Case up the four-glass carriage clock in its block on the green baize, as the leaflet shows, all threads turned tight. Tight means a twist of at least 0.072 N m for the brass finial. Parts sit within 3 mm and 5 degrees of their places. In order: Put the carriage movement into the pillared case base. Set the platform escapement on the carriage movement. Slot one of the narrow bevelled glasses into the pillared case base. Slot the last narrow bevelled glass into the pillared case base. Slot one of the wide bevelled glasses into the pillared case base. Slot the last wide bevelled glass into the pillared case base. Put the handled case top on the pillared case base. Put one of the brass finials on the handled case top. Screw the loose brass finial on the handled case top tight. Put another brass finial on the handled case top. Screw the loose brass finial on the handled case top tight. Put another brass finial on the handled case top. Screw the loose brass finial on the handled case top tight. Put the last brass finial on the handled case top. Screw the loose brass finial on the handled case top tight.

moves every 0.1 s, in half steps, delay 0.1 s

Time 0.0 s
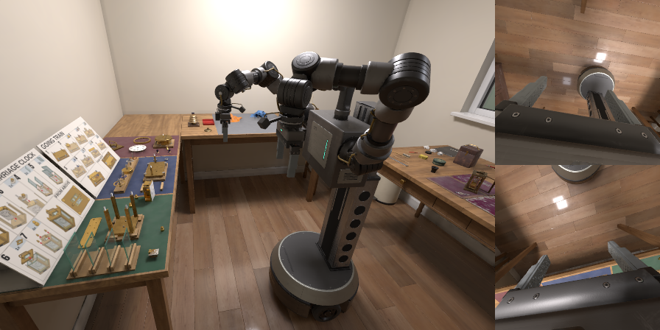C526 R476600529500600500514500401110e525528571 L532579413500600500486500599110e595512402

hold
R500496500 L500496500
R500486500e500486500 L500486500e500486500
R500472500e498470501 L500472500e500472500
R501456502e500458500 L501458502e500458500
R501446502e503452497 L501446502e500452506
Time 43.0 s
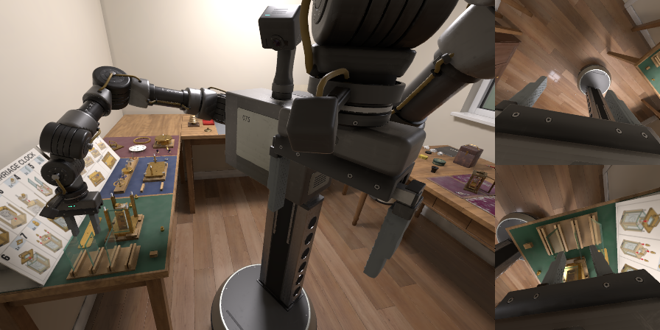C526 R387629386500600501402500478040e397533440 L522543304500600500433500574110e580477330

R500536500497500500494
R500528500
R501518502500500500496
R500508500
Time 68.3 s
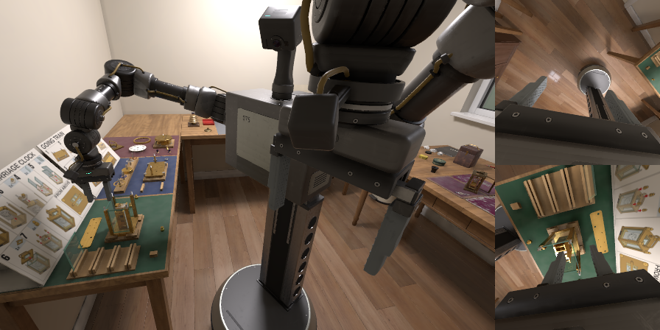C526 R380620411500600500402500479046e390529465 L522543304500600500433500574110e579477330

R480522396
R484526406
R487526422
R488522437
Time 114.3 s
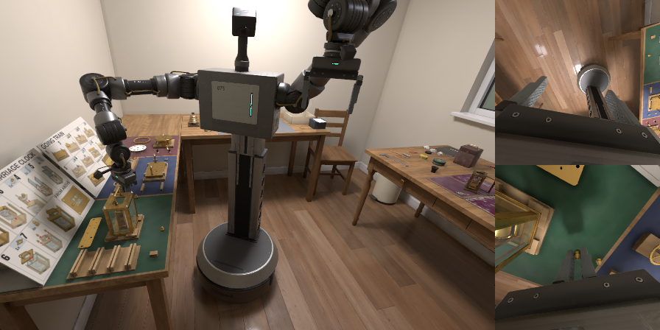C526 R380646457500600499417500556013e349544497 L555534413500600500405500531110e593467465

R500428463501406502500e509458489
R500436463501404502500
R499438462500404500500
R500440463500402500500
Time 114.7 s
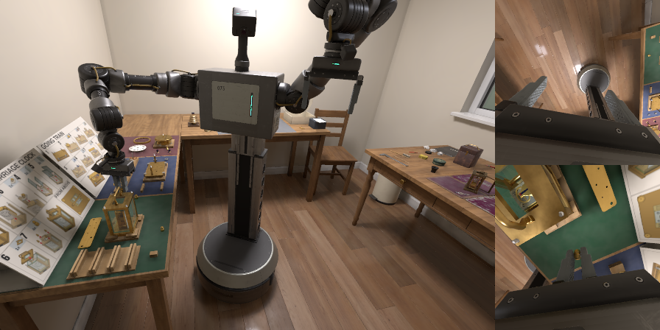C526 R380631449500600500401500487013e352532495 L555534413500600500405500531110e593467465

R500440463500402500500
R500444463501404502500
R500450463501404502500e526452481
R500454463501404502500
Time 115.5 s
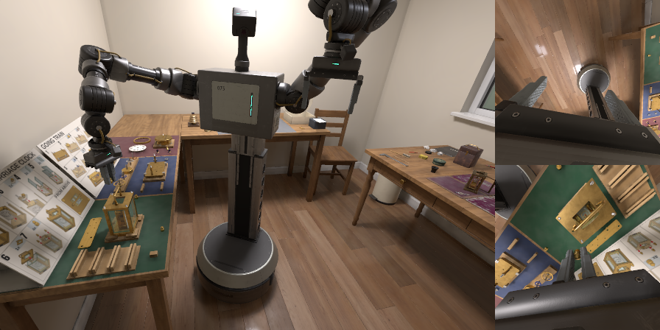C526 R380614436500600500476500403013e360519488 L555534413500600500405500531110e593467465

R500520487500466500500
R499520493500482500500
R500514500500492500500
hold
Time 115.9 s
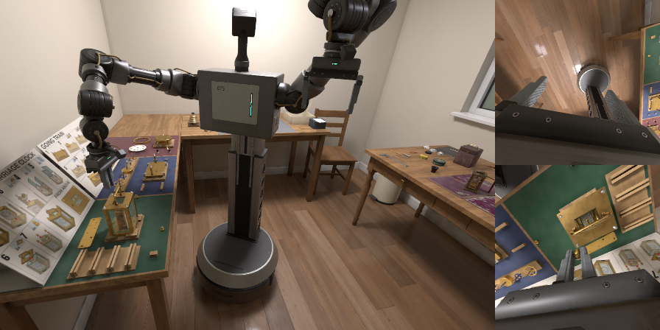C526 R380618433500600501498501400013e361522485 L555534413500600500405500531110e593468465

hold
hold
hold
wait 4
R500504500500490500500
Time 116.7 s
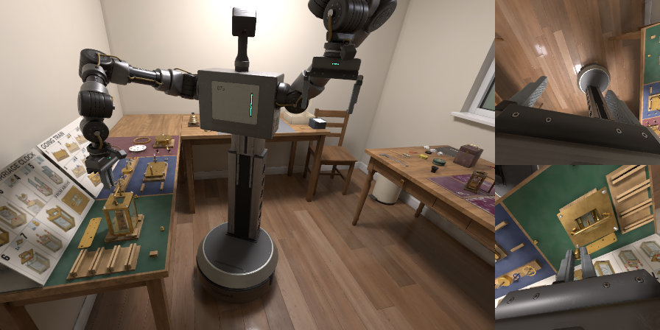C526 R380618433500600500498500400013e361522486 L555534413500600500405500531110e593468465

R500508500500482500500
R500510500499476498500
R500510500499476498500
R500510500502476499500
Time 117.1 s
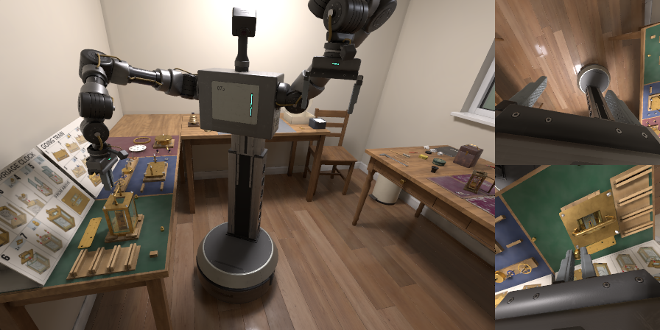C526 R380619433501600500510500401013e361522485 L555534413500600500405500531110e593468465

R500510500502476499500
R500512500499474498500
R500512500499476498500
R500510500500480500500
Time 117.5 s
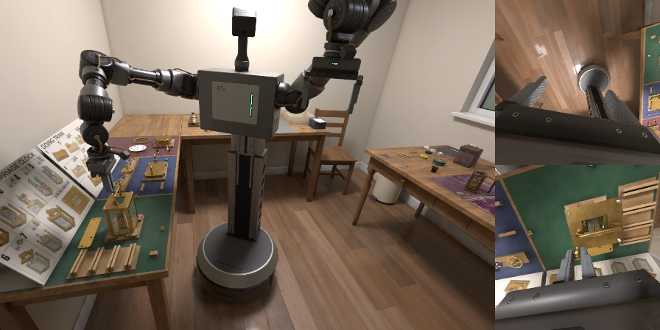C526 R380622433501600500527500404013e361523485 L555534413500600500405500531110e593468465

R500506500500484500500
R500504500500490500500
hold
hold
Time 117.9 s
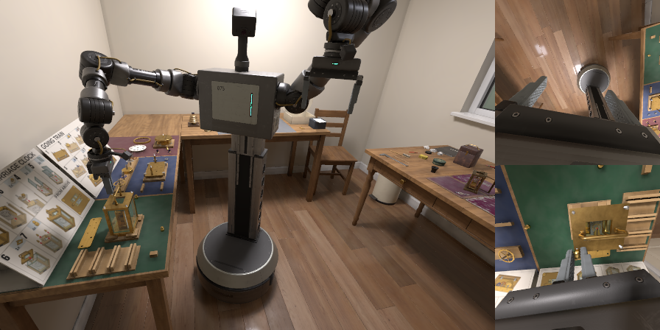C526 R380623433502600500536500407013e362523484 L555534413500600500405500531110e593468465

hold
R501502502
R501506502
R501510502
R500510500
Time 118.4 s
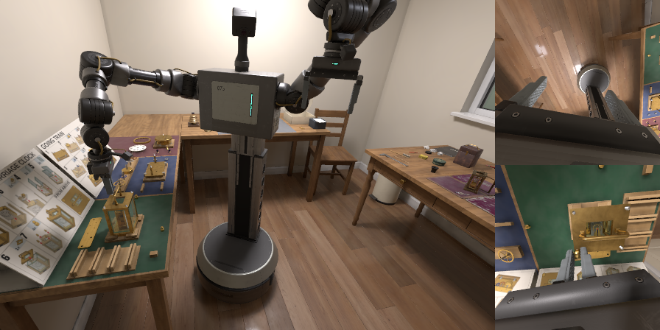C526 R380623433502600500536500407013e362524484 L555534413500600500405500531110e593468465

R500506500
hold
hold
R500502500502548499490
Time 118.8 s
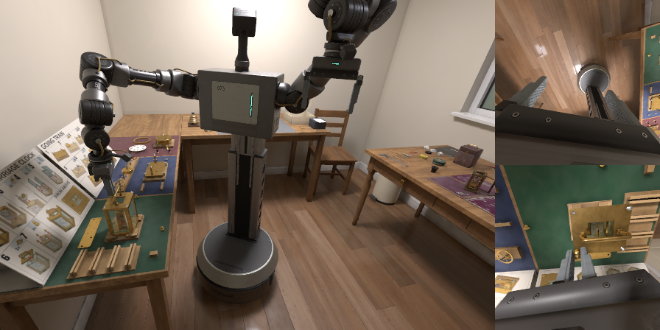C526 R380625433502600500536500407013e362524484 L555534413500600500405500531110e593467465

R500502500502598499500
R500502500503628500500
R500502500503630500500
R500502500503630500500
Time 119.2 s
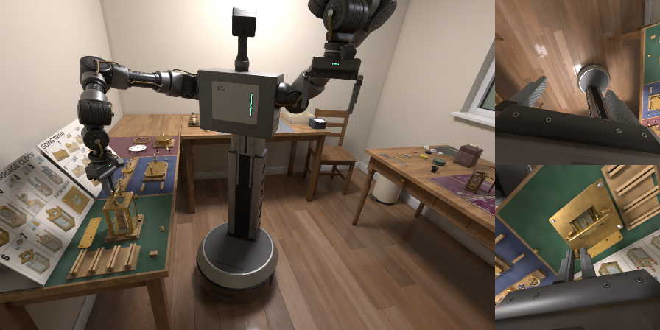C526 R380625433502600501474501404013e360527485 L555534413500600500405500531110e593468465

R500502500503630500500e494518502
R500502500503630500500
R500502500503628500500
R500502500503628500500e495510504
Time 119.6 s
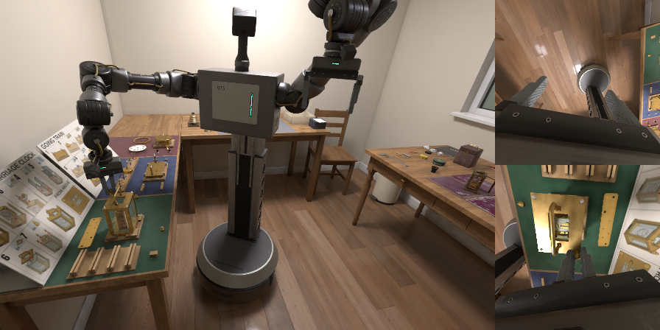C526 R380625433502600500409502460013e359531485 L555534413500600500405500531110e593467464

R500502500503630500500e500502500
R500502500503628500500
R500502500504630499500e500496500
R500502500502630499500
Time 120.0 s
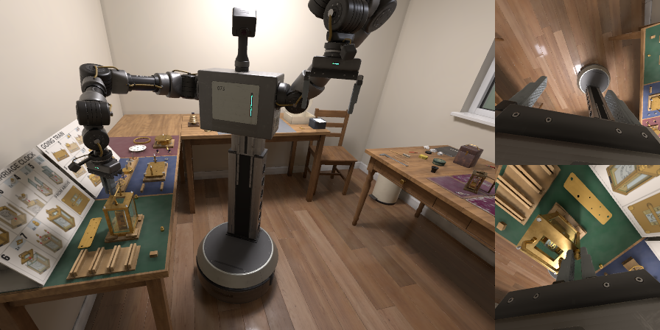C526 R380625433501600501411501545013e358533486 L555534413500600500405500531110e592468465

R500502500503630500500e500498500
R500502500503628500500e500502500
R500502500503630500500e502498499
R500502500503630500500e502498499
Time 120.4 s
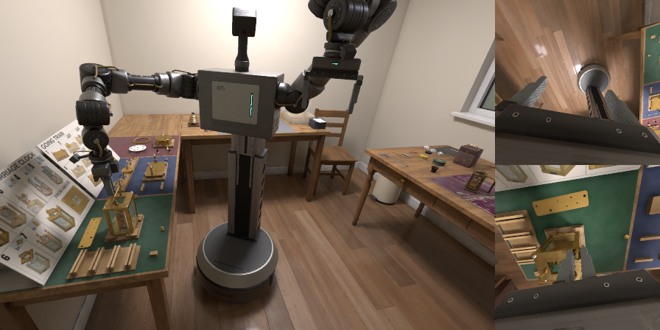C526 R380625433502600500479500598013e358533486 L555534413500600500405500531110e593468465

R500500500503628500500
R500500500504628499500e502500499
R500500500504628499500
R500500500503628500500e502496499
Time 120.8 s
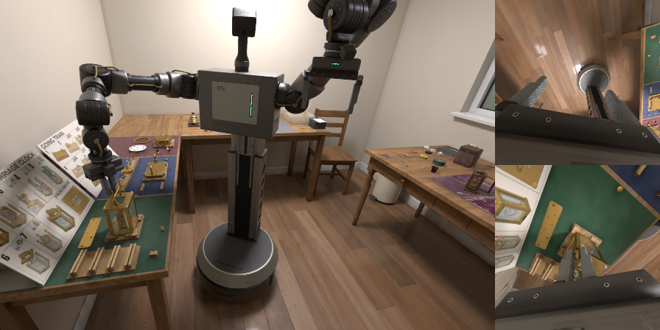C526 R380625433502600500562498578013e358533486 L555534413500600500405500531110e593468465

R500500500503630500500e502496499
R500500500503630500500
R500500500504628499500e502496499
R500500500504628499500
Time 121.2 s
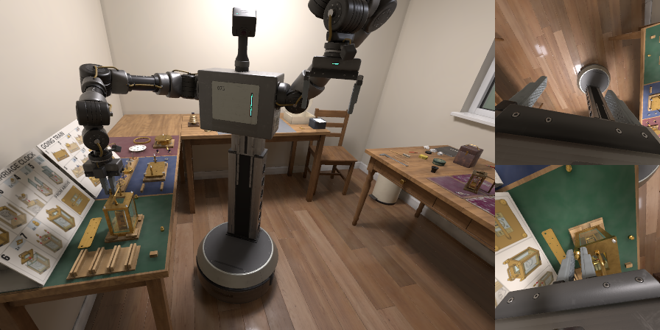C526 R380625433502600500600498502013e358534486 L555534413500600500405500531110e593468465

R500500500503622500510
R500500500501582502506
R500500500500536500500
hold
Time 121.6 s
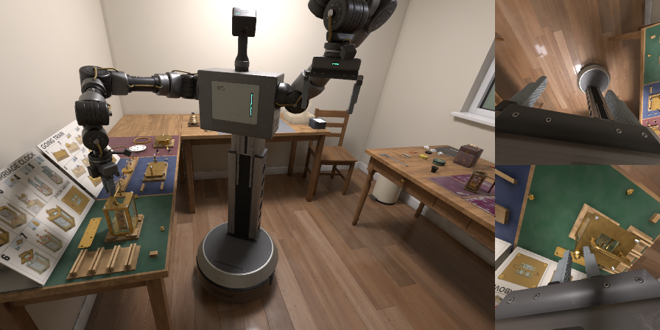C526 R380625433502600501578499438023e358535486 L555534413500600500405500531110e593467465

hold
hold
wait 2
R500500500499450498500e505488496
R500500500497402500500
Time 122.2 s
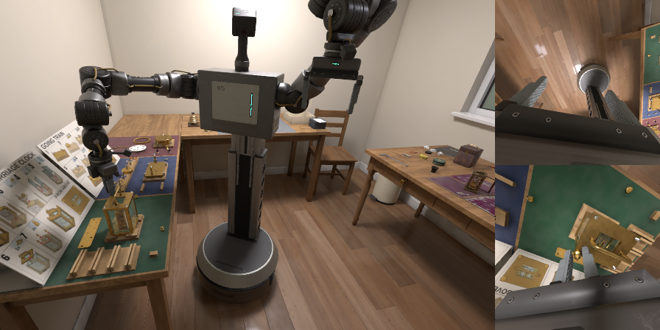C526 R380625433502600501579499439019e358535486 L555534413500600500405500531110e593467464

R501500502497374500500
R501500502497372500500e509478495
R500498500497370500500
R500498500497370500500
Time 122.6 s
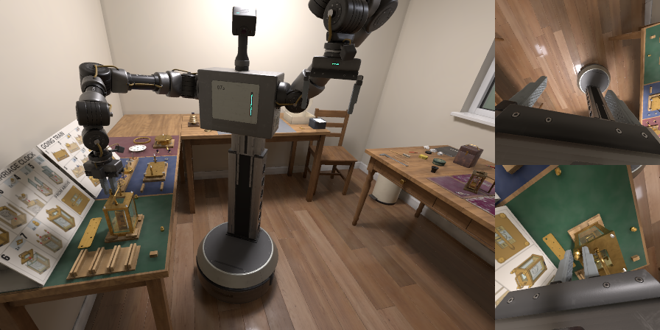C526 R380625433502600500598498518019e359530485 L555534413500600500405500531110e593468464

R501500502497370500500e510476494
R500500500497372500500e506482498
R500500500497372500500
R500500500497372500500e502498499
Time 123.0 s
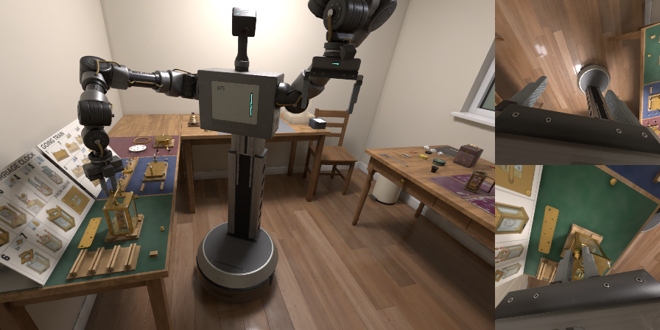C526 R380625433502600501548498588019e361527484 L555534413500600500405500531110e593467465

R500500500497370500500e498502501
R498500501497370500500
R500500500497372500500e498504501
R500498500497372500500
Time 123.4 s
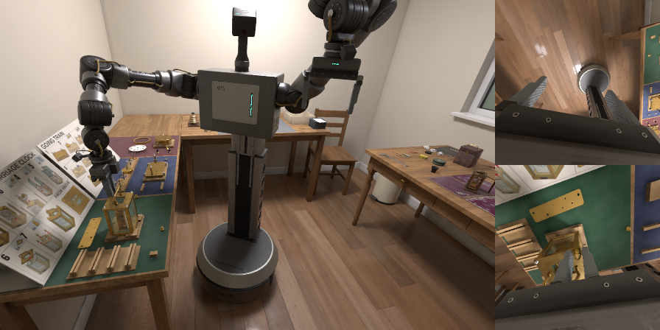C526 R380625433502600501472500596019e361527484 L555534413500600500405500531110e593468465

R500500500497370500500e497502503
R500500500497370500500
R500500500497370500500e497502503
R500500500497372500500
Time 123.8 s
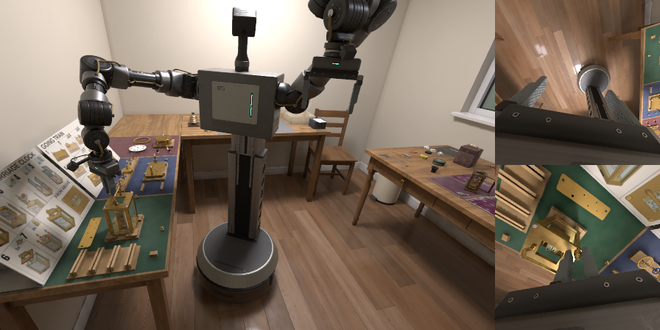C526 R380625433502600501408501540019e361527484 L555534413500600500405500531110e593467465

R500500500497370500500e497504503
R500498500497370500500
R501500502499372498500e495504504
R501500502499372498500
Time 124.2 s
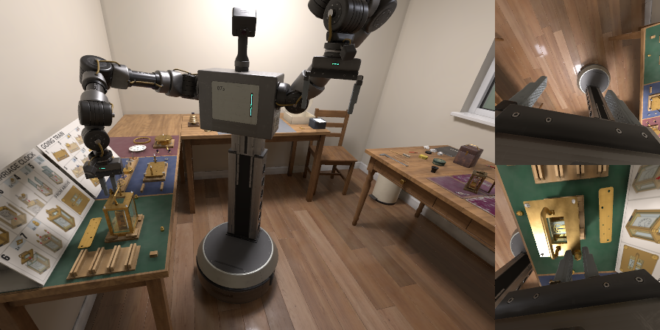C526 R380625433502600501412502453019e361527484 L555534413500600500405500531110e593468465

R500502500497372500500e498502501
R499498498497370500500e498500501
R500500500497370500500
R500500500499380498481
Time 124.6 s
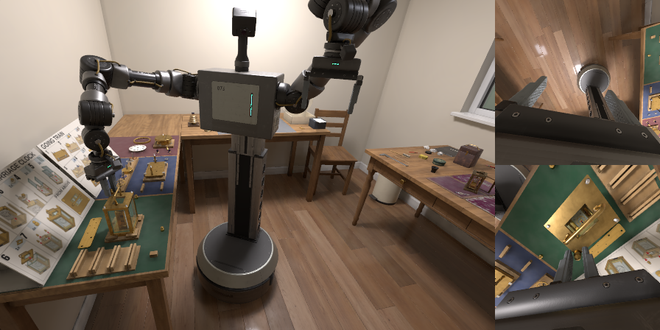C526 R380625433502600501490501400019e361527484 L555534413500600500405500531110e593467464

R501500502499420498500
R500498500500466500500
R501500502500492500500
hold
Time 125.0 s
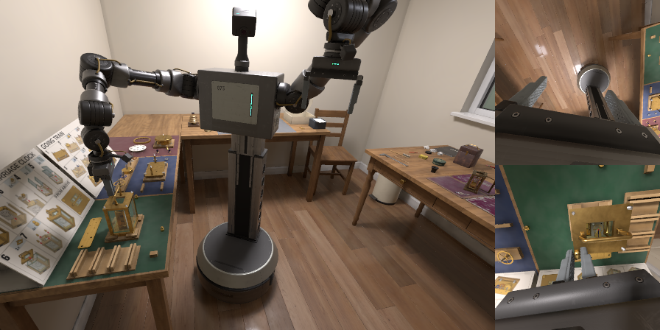C526 R380625433502600501536500407013e362525484 L555534413500600500405500531110e593467464

hold
R501500502500550500500
R501500502501600502500
R501500502503628500500
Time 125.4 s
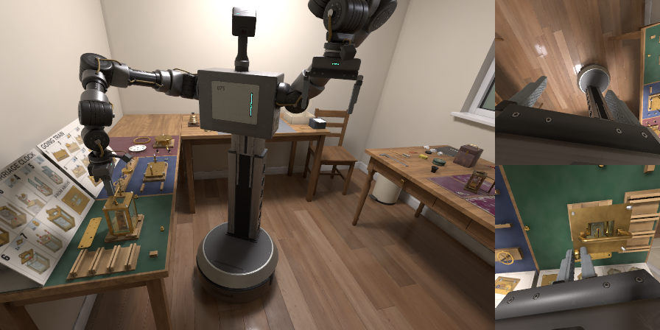C526 R380625433502600501527500404013e361526484 L555534413500600500405500531110e593467464

R501500502503628500500
R501500502503630500500e494520502
R501500502503630500500
R501500502503630500500
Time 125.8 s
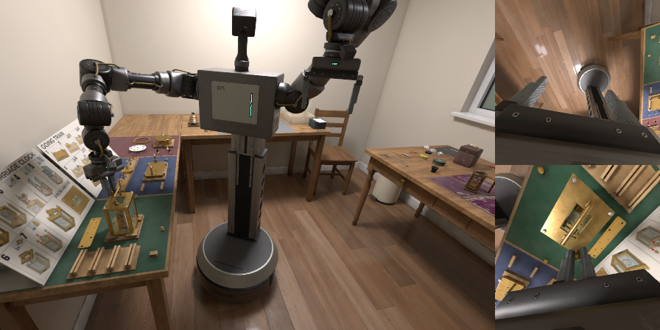C526 R380625433502600501444501417013e359530485 L555534413500600500405500531110e593467464

R501500502503630500500
R501500502503628500500e497504503
R501500502502630499500
R501500502503628500500e502496499
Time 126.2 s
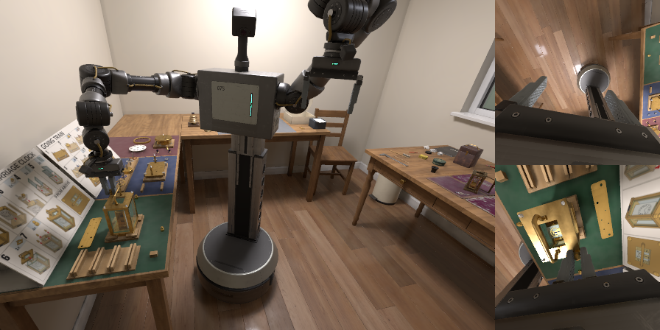C526 R380625433501600500400502492013e358534486 L555534413500600500405500531110e593468465

R501500502504630499500e502496499
R501500502504628499500
R503500500503628500500e500500500
R501500502503630500500
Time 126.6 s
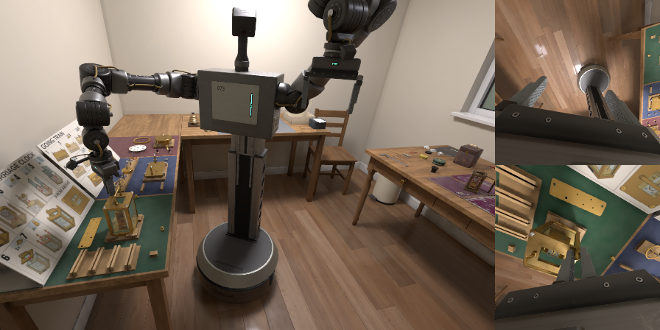C526 R380625433502600501430501572013e358533486 L555534413500600500405500531110e593468465

R503500500503630500500e502496499
R500500500503630500500e502496499
R502500499503630500500
R502500499503630500500e500498500
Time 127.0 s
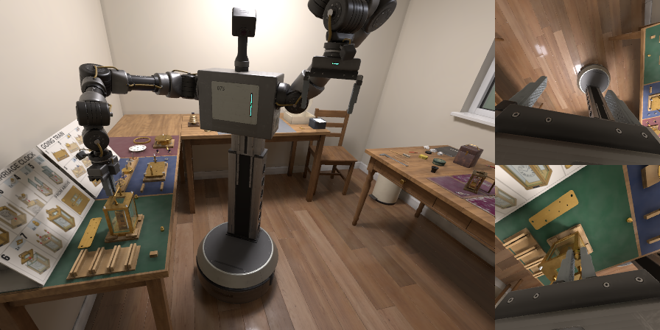C526 R380625433502600500511500599013e358533486 L555534413500600500405500531110e593468465

R502500499504630499500
R502498499504630499500e503494497
R500498500503630500500e500498500
R502498499503630500500e500498500
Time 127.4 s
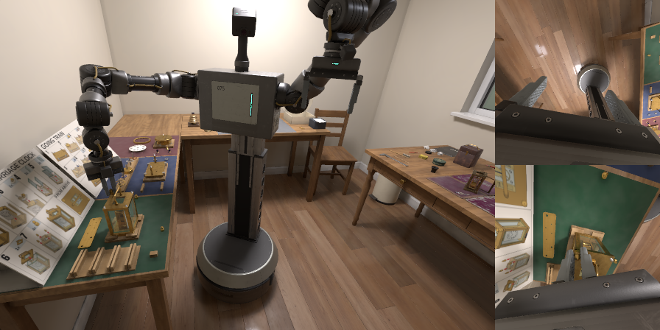C526 R380625433502600501584498554013e358534486 L555534413500600500405500531110e593468464

R502498499503630500500e500498500
R502498499503628500500
R502498499502620499510e495510504
R500498500500578500506
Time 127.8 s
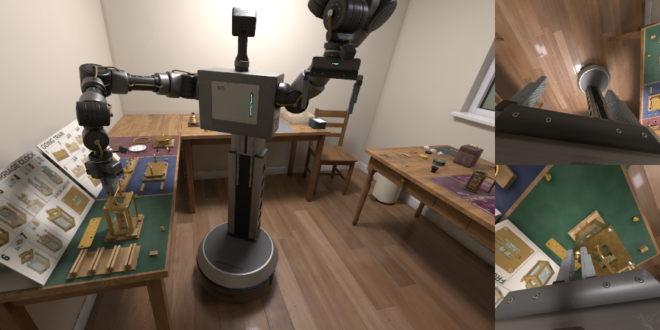C526 R380625433502600501591499459013e358534486 L555534413500600500405500531110e593467464

R500500500500534500500
hold
hold
R500500500500500500500
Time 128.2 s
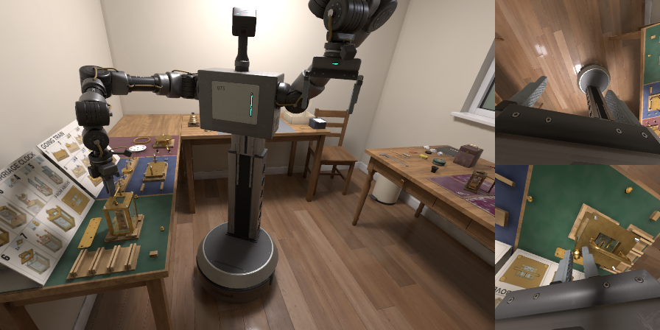C526 R380625433502600501578499438019e358535486 L555534413500600500405500531110e593467464

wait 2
R501500502500450500500
R500500503497402500500
R500498500497374500500e504478499
R500498500497372500500
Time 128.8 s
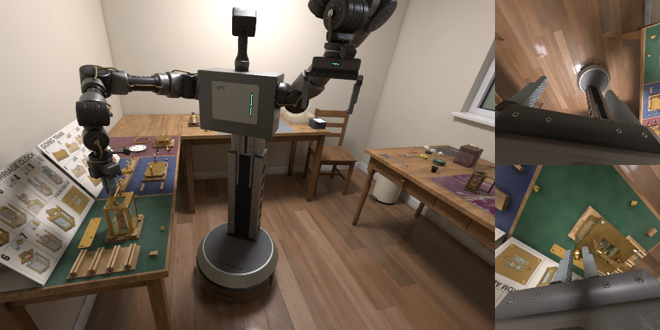C526 R380625433502600501593499464019e358534486 L555534413500600500405500531110e593467464

R500498500497370500500
R500500500497370500500e509476495
R500500500497370500500
R500500500497372500500
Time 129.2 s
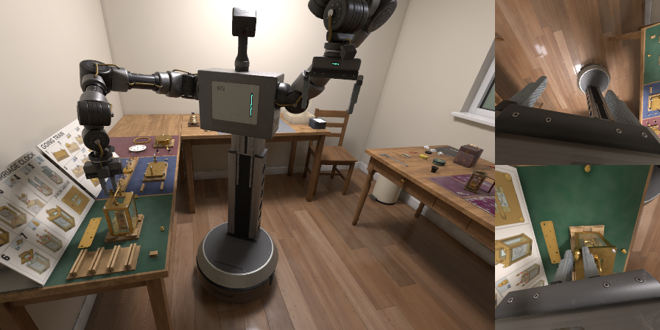C526 R380625433502600500587498550019e359530485 L555534413500600500405500531110e593468465

R500500500497372500500e503496497
R500498500497372500500
R500500500497372500500e500500500
R500500500497372500500
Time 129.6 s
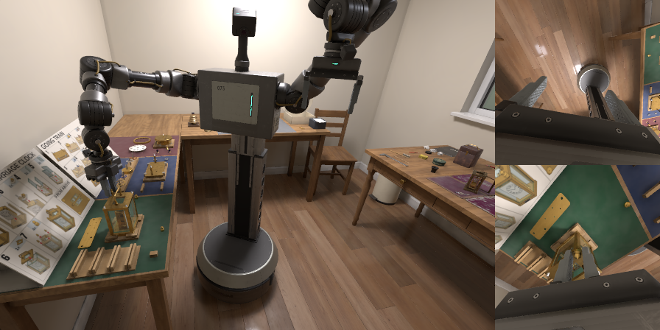C526 R380625433502600500516499599019e360527485 L555534413500600500405500531110e593467464

R500500500497372500500e498502501
R500498500497370500500
R500498500497370500500e498502501
R500498500497372500500
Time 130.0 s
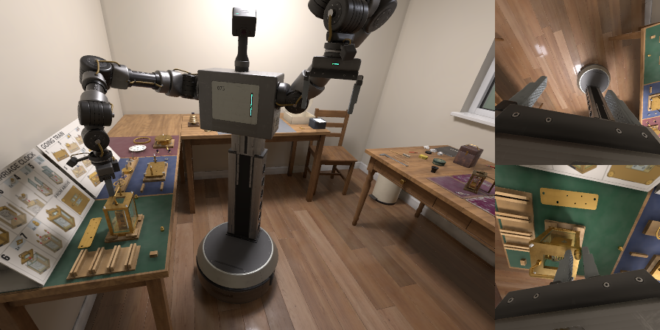C526 R380625433502600501426501567019e361527484 L555534413500600500405500531110e593468464

R500500500497372500500e497504503
R500500500497372500500
R500500500497372500500e498502501
R500500500497370500500e498502501
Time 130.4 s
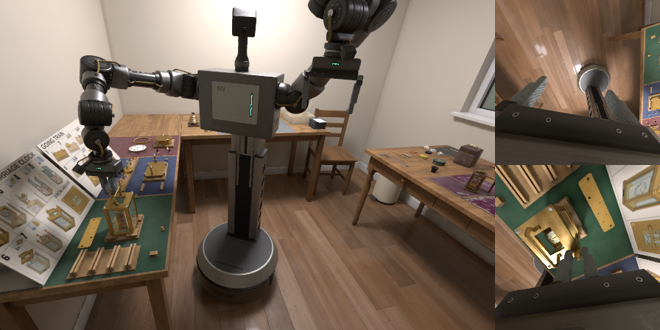C526 R380625433502600501401502486019e361527484 L555534413500600500405500531110e593468465

R501500502497370500500
R500500500497372500500e498500501
R500498500497370500500
R498500501499370498500e497504503
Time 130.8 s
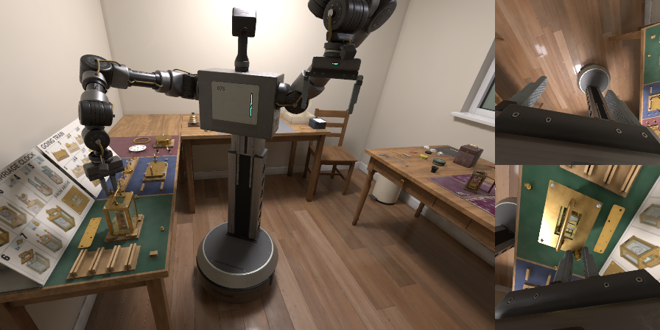C526 R380625433502600500439501420019e361527484 L555534413500600500405500531110e592468465

R500500500499372498500
R500500500497380500481
R500498500497420500500
R501500502500464500500
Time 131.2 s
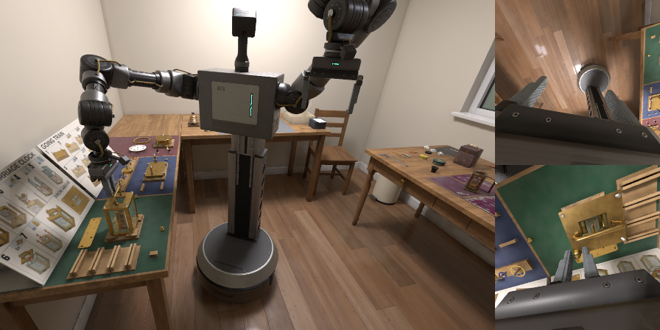C526 R380625433502600501521500402019e361526484 L555534413500600500405500531110e592468465

hold
hold
hold
hold
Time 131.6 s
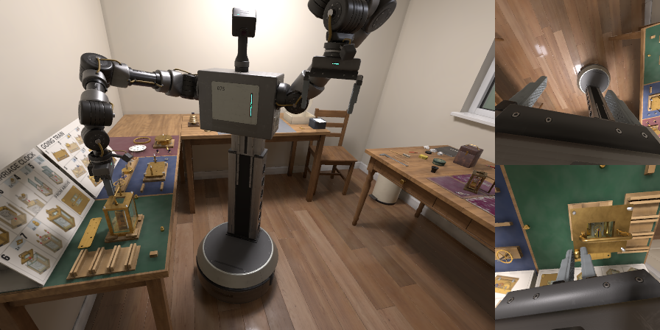C526 R380625433502600501537500407013e362525484 L555534413500600500405500531110e592468465

R501500502500550500500
R501500502503600500500
R501500502503628500500
R500500500503630500500
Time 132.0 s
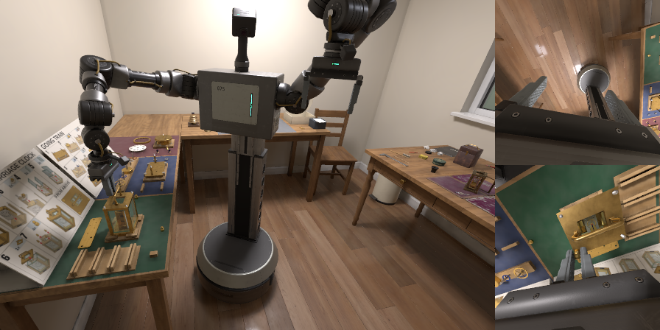C526 R380625433502600501495501400013e361527485 L555534413500600500405500531110e592468465

R500500500503630500500
R500500500503628500500
R502500499503628500500e494518502
R502500499503628500500
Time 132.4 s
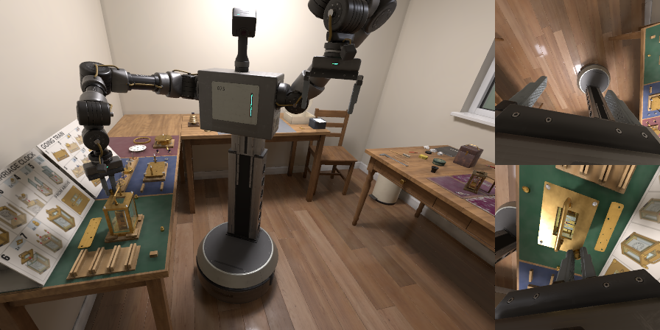C526 R380625433502600501420502440013e359532485 L555534413500600500405500531110e592468465

R502500499503630500500e498500501
R500500500503630500500
R500500500503630500500e502498499
R500500500503630500500e500498500
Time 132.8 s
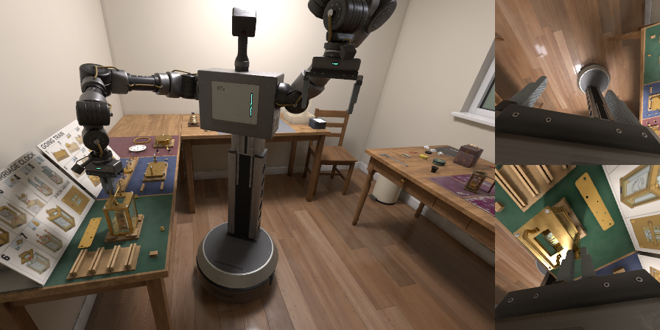C526 R380625433502600501403502524013e358533486 L555534413500600500405500531110e593468464

R500500500503630500500
R500500500503630500500e502498499
R500500500503630500500
R500500500503630500500e505494496
